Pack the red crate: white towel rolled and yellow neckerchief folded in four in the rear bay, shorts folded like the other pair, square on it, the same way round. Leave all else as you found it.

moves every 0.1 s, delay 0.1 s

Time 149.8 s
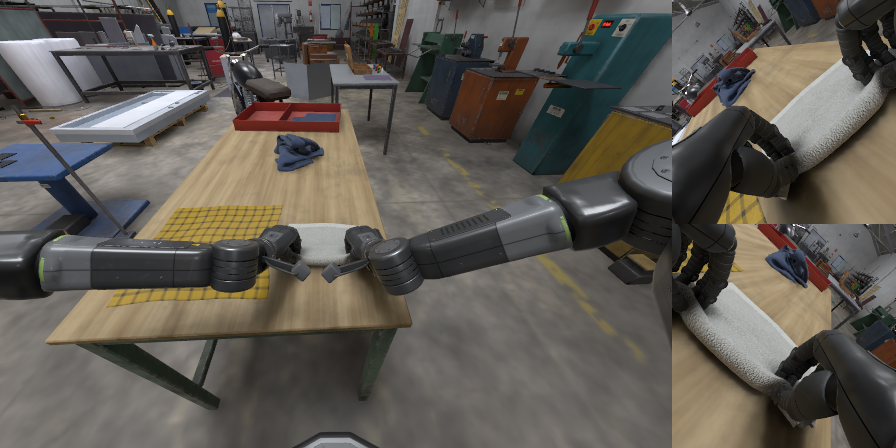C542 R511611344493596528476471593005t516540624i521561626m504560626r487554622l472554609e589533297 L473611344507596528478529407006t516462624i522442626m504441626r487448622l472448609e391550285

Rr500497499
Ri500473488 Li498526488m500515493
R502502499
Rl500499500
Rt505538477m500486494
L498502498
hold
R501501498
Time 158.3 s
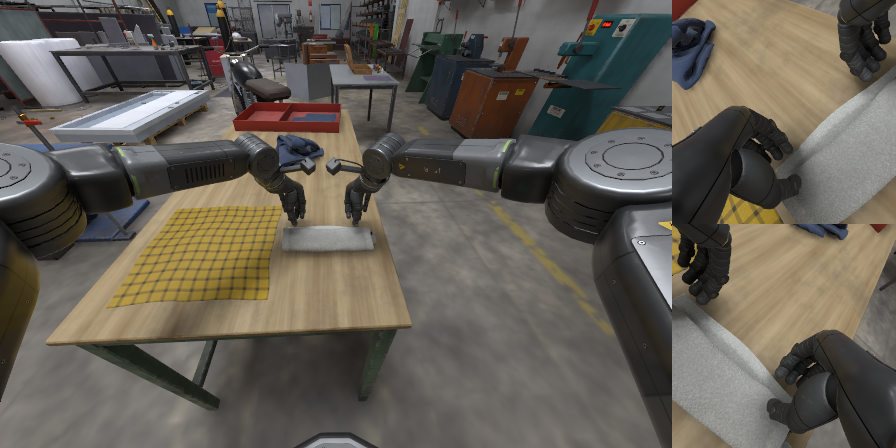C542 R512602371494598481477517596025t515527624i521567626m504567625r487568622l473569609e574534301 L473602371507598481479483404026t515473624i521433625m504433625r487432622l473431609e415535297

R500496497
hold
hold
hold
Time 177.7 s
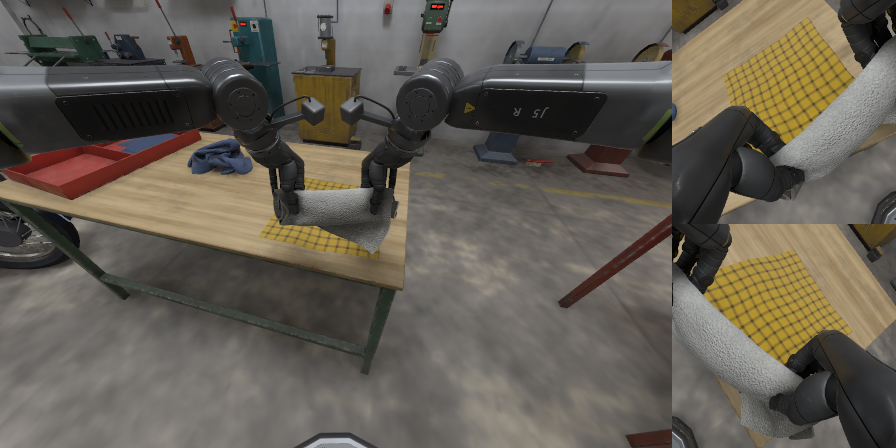C542 R519571345493596472476526594006t513531626i522553626m503552627r487549622l472549609e590515286 L479571345507596472479474406006t521469625i521448626m505450626r487452622l472451609e408517288

B502552448
B502548452
B502545456
B502541460
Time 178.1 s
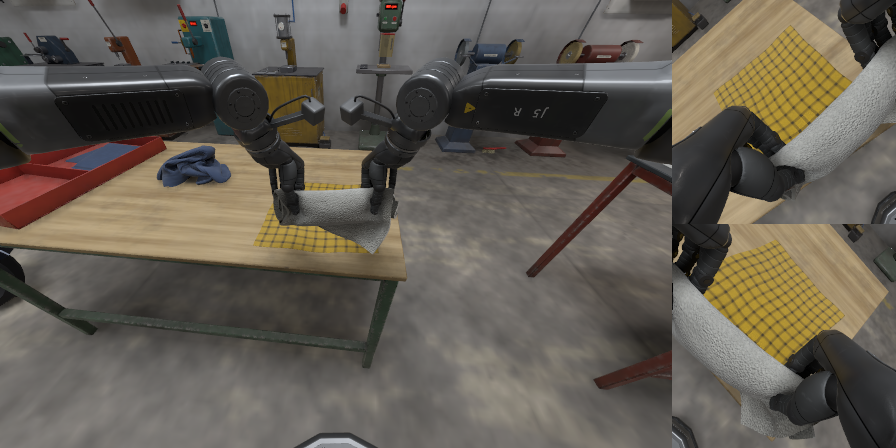C542 R519571345493596472476526594006t513531625i522553626m503552628r487549622l472549609e591515287 L479571345506596472479474406005t521469625i521448626m505450626r487452622l472451609e409517286

Rt509549474r502493496 B501536464
B501531469
Rr502493497 B501526473
Rr502494497 B500522478
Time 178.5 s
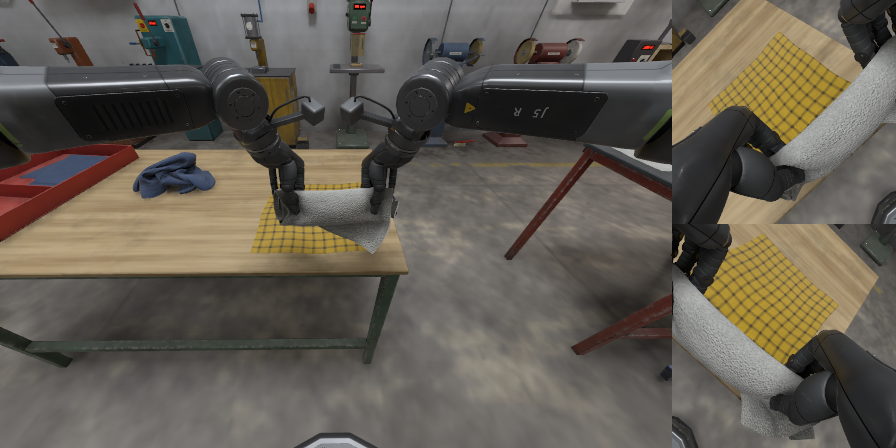C542 R519571345493596472476526594006t512531625i522553626m503552627r487548622l472549609e591515287 L479571345507596472479474406005t522469625i521448626m505450626r487452622l472451609e409517286

B500517483
B500512488
Rr501495497 B500507493
hold
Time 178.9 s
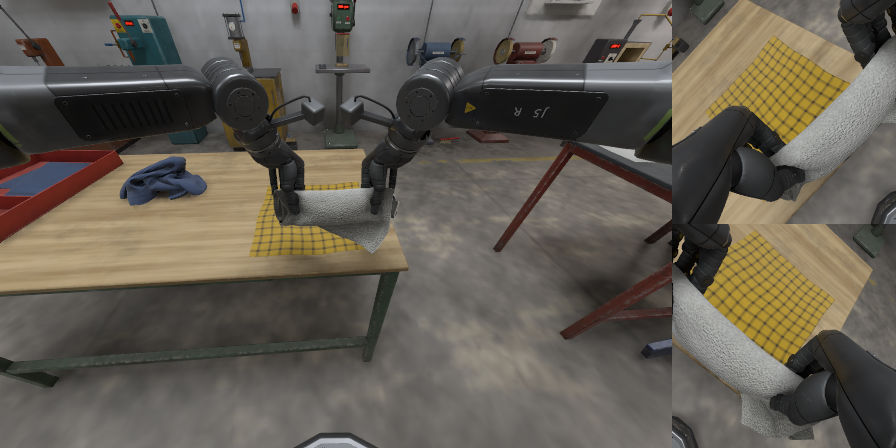C542 R519571345493596472477526594006t512531625i522553626m503552627r488548622l472549609e591515287 L479571345507596472479474406005t522469625i521448626m505450626r487452622l472451609e409516286

B500503500
B500506500
B500511500
B500515500
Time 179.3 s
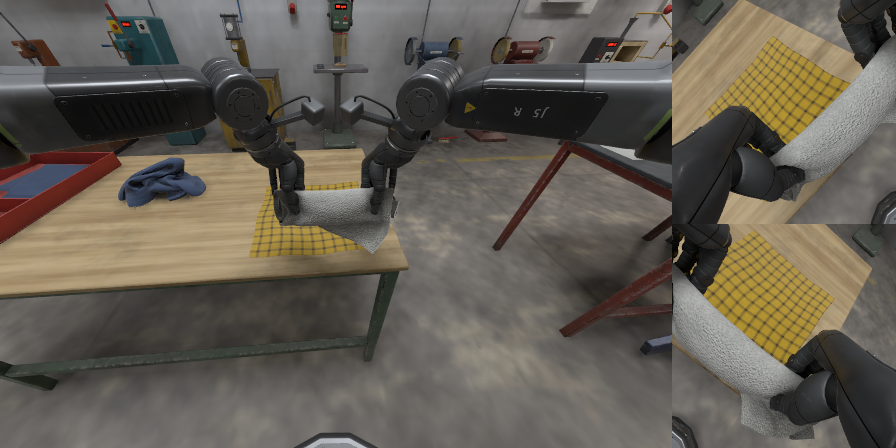C542 R518571345493596472476526594006t512531625i522553626m503552627r488548622l472549609e590515287 L479571345506596472479474406005t522469625i521448626m505450626r487452622l472451609e408516286

B500519500
B500523500
B500527500
B500531500
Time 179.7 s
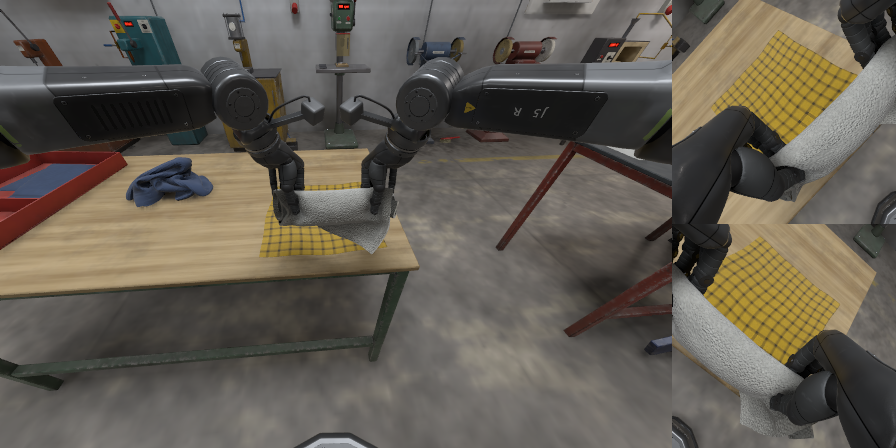C542 R518571345493596472476526594006t512531625i522553626m503552627r488548622l472549609e591515287 L479571345506596472479474406005t522469625i521448626m505450626r487452622l472451609e408516286

B500534500
B500538500
B500542500
B500545500
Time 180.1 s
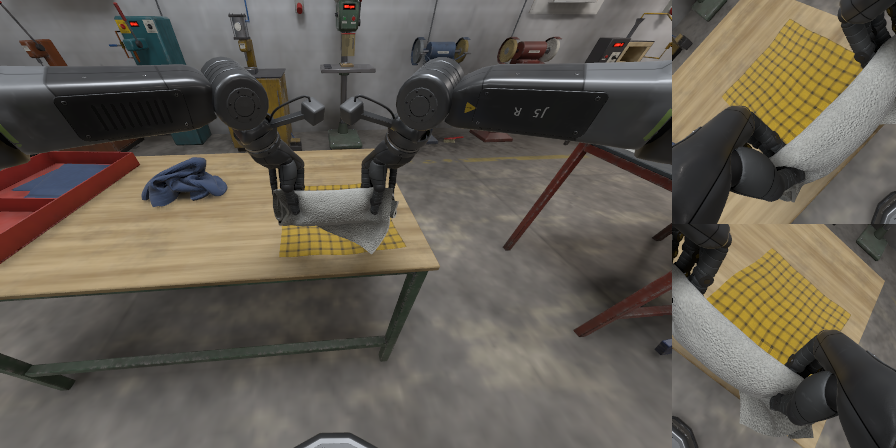C542 R518571345493596472476526594006t512531625i522553626m503552627r488548622l472549609e590515287 L479571345506596472479474406005t522469625i521448626m505450626r487452622l472451609e408516286

B500547500
B500551500
B500555500
B500557500
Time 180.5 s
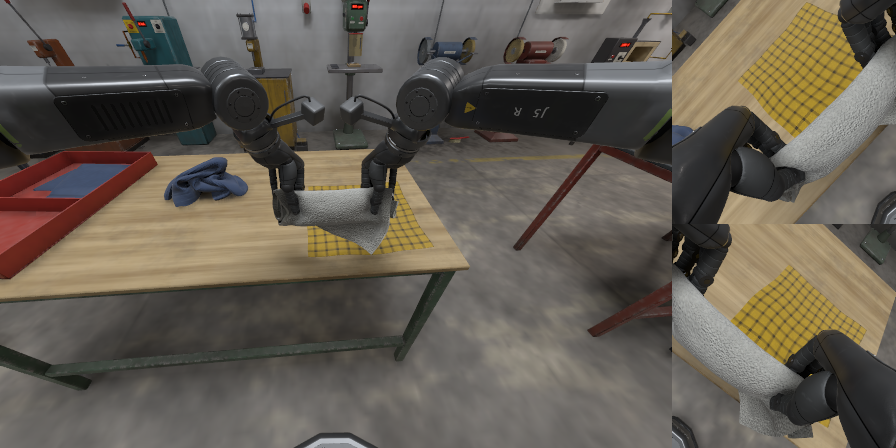C542 R518571345493596472476526594006t512531625i522553626m503552627r488548622l472549609e590515287 L479571345506596472479474406005t522469625i521448626m505450626r487452622l472451609e408516286

B500559500
B500562500
B500565500
B500567500
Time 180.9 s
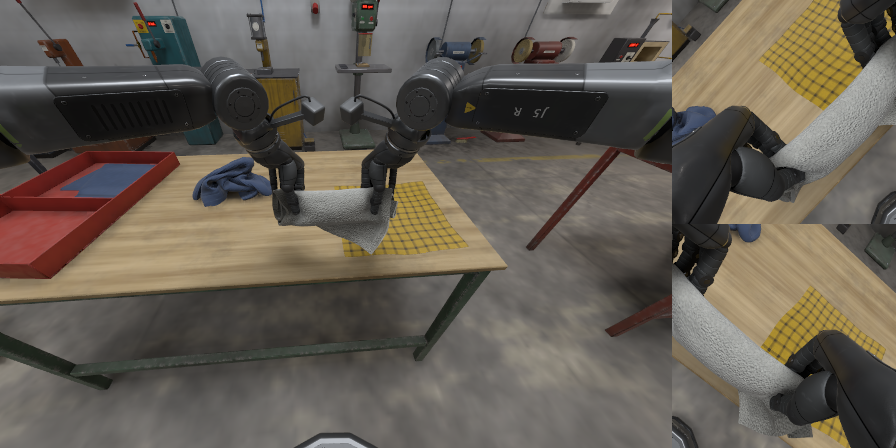C542 R518571345493596472476526594006t512531625i522553626m503552627r488548622l472549609e587515287 L479571345506596472479474406005t522469625i521448626m505450626r487452622l472451609e405516285

B500568500
B500569500
B500571500
B500572500
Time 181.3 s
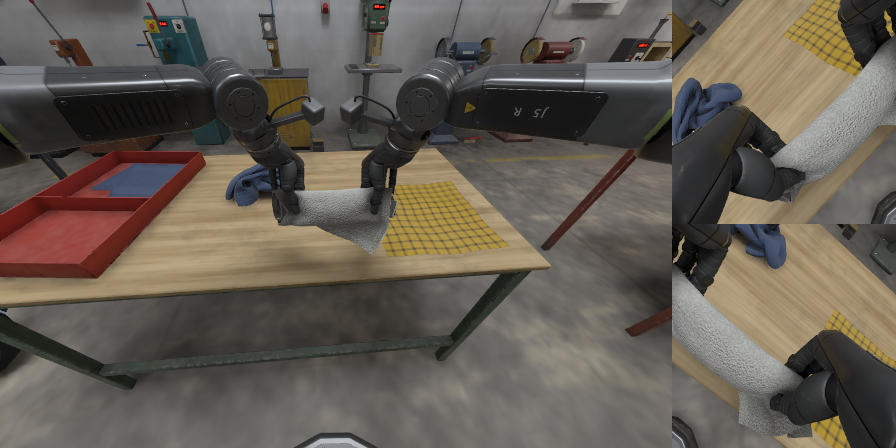C542 R519571345493596472476526594006t512531625i522553626m503552627r488548622l472549609e591515287 L479571345506596472479474406005t522469625i521448626m505450626r487452622l472451609e409516286

B500573500
B500575500
B500574500
B500574500
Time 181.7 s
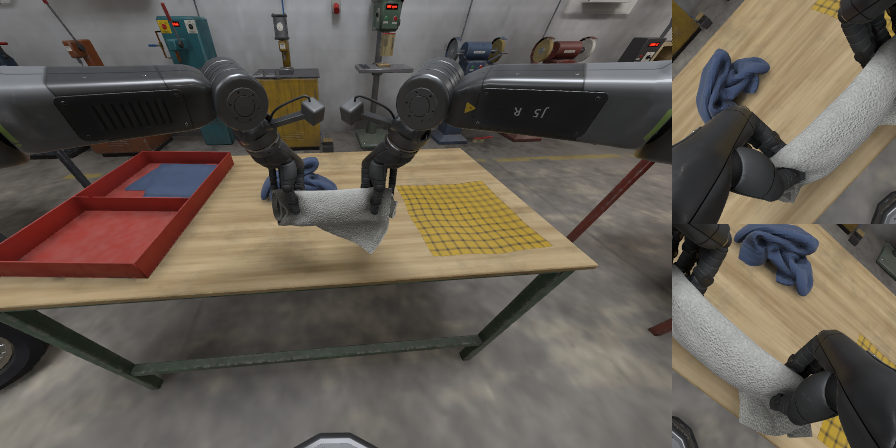C542 R518571345493596472476526594006t512531625i522553626m503552627r488548622l472549609e586515287 L479571345506596472479474406005t522469625i521448626m505450626r487452622l472451609e404516286

B500574500
B500575500
B500573500
B500574500
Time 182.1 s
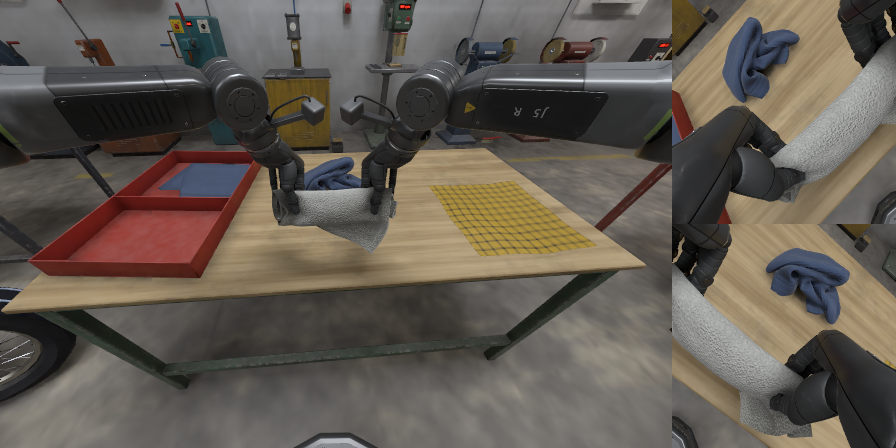C542 R519571345493596472476526594006t512531625i522553626m503552627r488548622l472549609e587515287 L479571345506596472479474406005t522469625i521448626m505450626r487452622l472451609e405516285

B500574500
B500571500
B500570500
B500568500
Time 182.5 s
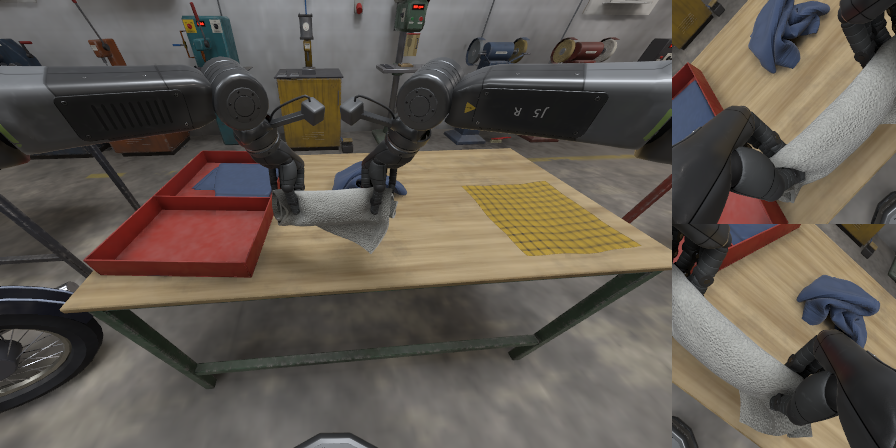C542 R519571345493596472476526594006t512531625i522553626m503552627r488548622l472549609e591515287 L479571345507596472479474406005t522469625i521448626m505450626r487452622l472451609e409516286

B500568500
B500565500
B500564500
B500560500
